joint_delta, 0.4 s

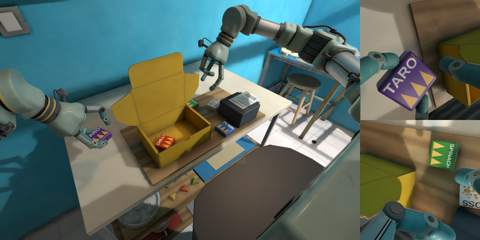R joints 91 46 -77 84 -100 96 -60, 574 -200 159, 9 50 -86, -34 -80 -50, 75, tips 0 28 102, 47 27 146, -47 27 147. L joints 76 50 -58 94 -114 103 -62, 551 222 132, 14 -48 -86, 27 -82 50, 58, tips 0 35 145, 35 -17 146, -35 -17 146. Torso joints 288. Base. Camera 110 213 503, 62 -40 -67, -56 -83 -3

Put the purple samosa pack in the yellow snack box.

R433429504381525434318500t500500501i500500500m500500500 L473494536786366494941485t500500500i492501498m508502499 B500500500
